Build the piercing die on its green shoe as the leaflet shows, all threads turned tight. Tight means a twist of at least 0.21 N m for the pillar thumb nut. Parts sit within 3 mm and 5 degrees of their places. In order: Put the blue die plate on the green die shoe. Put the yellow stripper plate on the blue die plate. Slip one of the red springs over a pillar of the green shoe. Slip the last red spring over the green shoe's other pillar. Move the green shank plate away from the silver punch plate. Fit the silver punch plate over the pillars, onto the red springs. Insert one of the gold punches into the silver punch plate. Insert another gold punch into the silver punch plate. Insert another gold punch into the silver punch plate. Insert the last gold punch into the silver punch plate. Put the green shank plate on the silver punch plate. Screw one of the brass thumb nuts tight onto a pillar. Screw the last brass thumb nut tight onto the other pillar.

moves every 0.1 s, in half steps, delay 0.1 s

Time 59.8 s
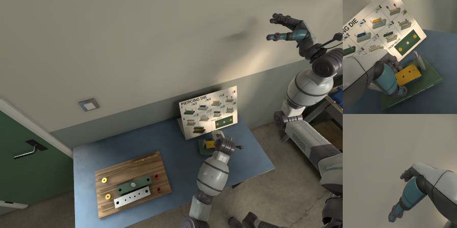C557 R602601429409500541541495591119t521486652i530630654m506630655e660717388 L565772374500600499509499400059t521482653i533403655m509403655e519754252

L485410492
L469402484500502502500t500497500i500503500m500503500
L449412471499508506500t500495500i500505500m500505500
L429434460500514510500t500495500m500505500e436458476
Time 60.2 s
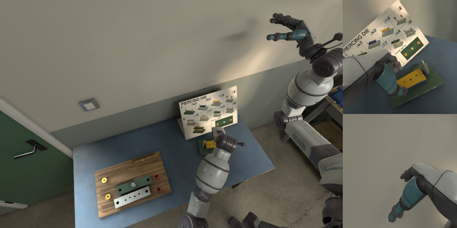C557 R602601429409500541541495591119t521486652i530630654m506630655e660717387 L561754372499600500508500400057t521481653i533403655m509403655e513747255

L413460450500520516500t500496500i500505500m500505500e426460449
L402482446500522518500t500496500e428464431
L400494443500520516500t500495499m500503499e435470419
L400500443501520515500t500501500m500501500
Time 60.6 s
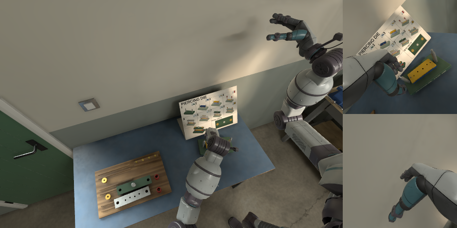C557 R602601429409500541541495591119t521486652i530630654m506630655e660717387 L543747362487599501494500400046t521476653i533409655m509409655e499740242

L401502441501520515500t500501500
L401502441501518515500t501492499i500505499m500505499
L400502443501518515500t500500501i500501500m501500500
L399502443503518515500t500500501m500499500
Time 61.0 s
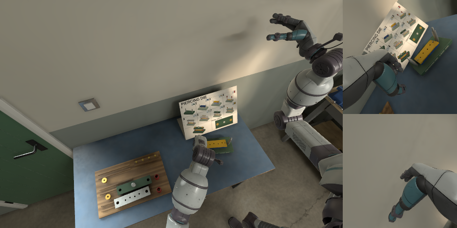C557 R602601429409500541541495591119t521486652i530630654m506630655e660717387 L522747350477597505481500402040t522472652i533412654m509412654e488734223

L399504443503518515500
L401504441505518514500t500501500i500499500
L401502441505520514500
L401502441505520514500
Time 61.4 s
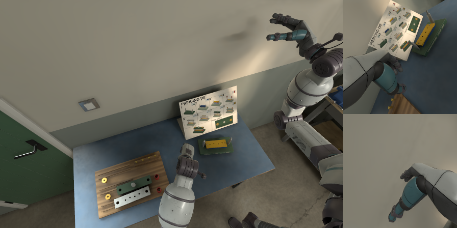C557 R602601429409500541541495591119t521486652i530630654m506630655e660717387 L502747339468594511468500405044t521474654i533410655m509410654e482727202

L399502441507518514500
L400508443507520514500
L404516444506522516500
L415532451506522516500
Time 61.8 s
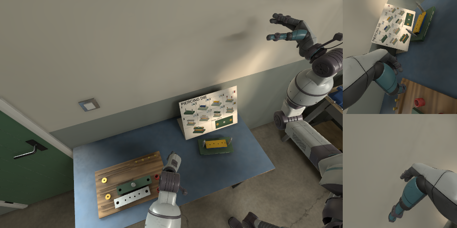C557 R602601429409500541541495591119t521486652i530630654m506630655e660717387 L481748328461590521454500411044t521474653i533410654m509410654e480719183

L432562459
L451580472
L477576486
L493554496
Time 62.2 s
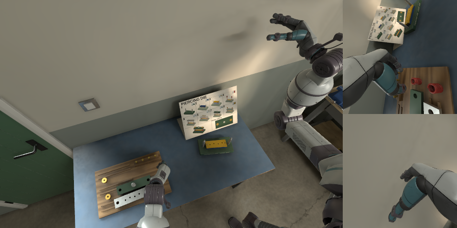C557 R602601429409500541541495591119t521486652i530630654m506630655e660717387 L468760320458587526447500415044t521474653i533410654m509410654e482719174

L500526500
L502510500
hold
hold
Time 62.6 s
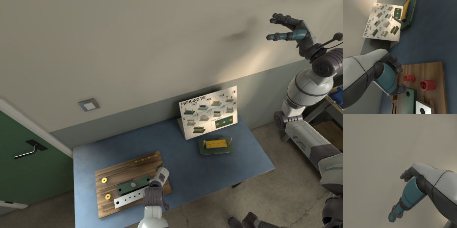C557 R602601429409500541541495591119t521486652i530630654m506630655e660717387 L468765320458587526447500415044t521474653i533410654m509410654e483721174

hold
L500512500
L502524500502502500500e500502498
L502532500
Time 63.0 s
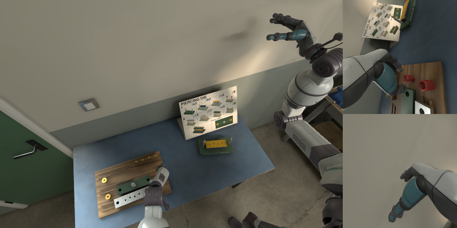C557 R602601429409500541541495591119t521486652i530630654m506630655e660717387 L468768320458587526447500415044t521474653i533410654m509410654e483721174

L500528500
L500526500
L500522500
L500514500
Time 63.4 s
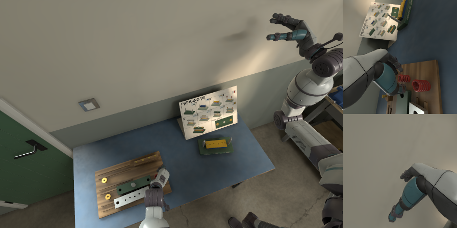C557 R602601429409500541541495591119t521486652i530630654m506630655e660717388 L468773320458587527447500415044t521474653i533410654m509410654e484723174

hold
hold
Lt500497500i500501500m500501500
Lt500494500i500505500m500505500
Lt500491500i500508500m500508500
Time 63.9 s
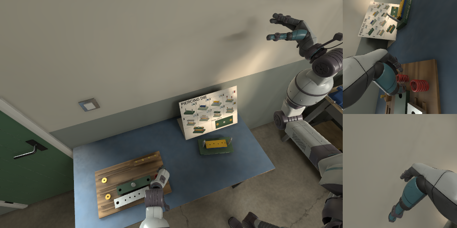C557 R602601429409500541541495591119t521486652i530630654m506630655e660717388 L468774320458587527447500415040t522472653i533412654m509411654e484723174

Lt500489500i500510500m500511500
Lt500499500i500501500m501500500
Lt501491498i500504499m500504499
Lt502481494i499508498m500508497
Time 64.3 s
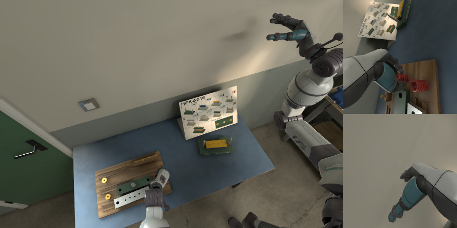C557 R602601429409500541541495591119t521486652i530630654m506630655e660717388 L468774320458587527447500415027t522465653i533418654m509417654e484723174

Lt503466488i498517495m499517494
Lt503468488i498517495m499516494
hold
Li498517495
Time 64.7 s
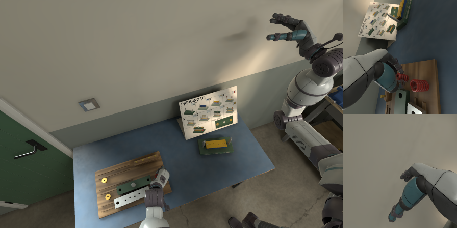C557 R602601429409500541541495591119t521486652i530630654m506630655e660717388 L468774320458587527447500415019t522460652i534421654m509421654e484723174

hold
Lt503471489i498515495
Lt503473489i498514495m499513495
Lt502475491i498513496m499512496
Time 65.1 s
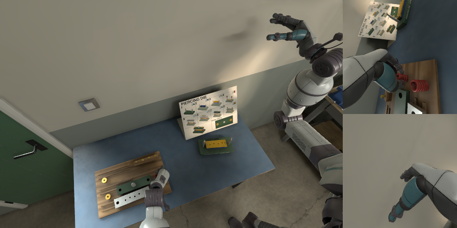C557 R602601429409500541541495591119t521486652i530630654m506630655e660717388 L468774320458587527447500415018t522460652i534421654m509421654e484723174

L500496500t502477492i498512496m500511496
L503478503
L512456511500498502500t502478492
L537450527500490502500i498511497m499510496
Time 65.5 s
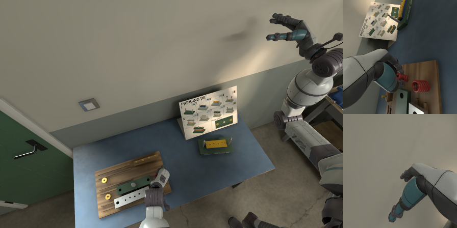C557 R602601429409500541541495591119t521486652i530630654m506630655e660717388 L469770321457587526447500415019t522460652i534421654m509421654e483722174

L564458544500480500500t502479493
L581464556500474500500t502478493
L586462562500472500500t502478492i498512496
L588462562500472500500
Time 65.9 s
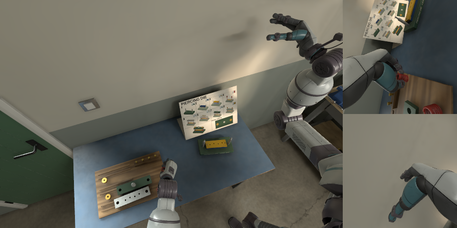C557 R602601429409500541541495591119t521486652i530630654m506630655e660717388 L483762331454587519461500408019t522460652i534421654m509421654e485730187

L588462560500472500500
L588462560500474500500
L588462562500474502500t502477492m500511496
L590464563500474502500t502476492i498513496
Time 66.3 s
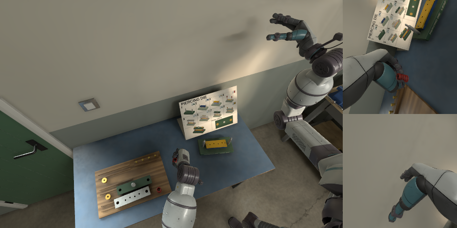C557 R602601429409500541541495591119t521486652i530630654m506630655e660717388 L500754343451587510480500402019t522460652i533421654m509421654e491740209

L588464562500472500500
L588464562500472500500m499511495
L588464562500474502500t502477492
L588466560500474502500
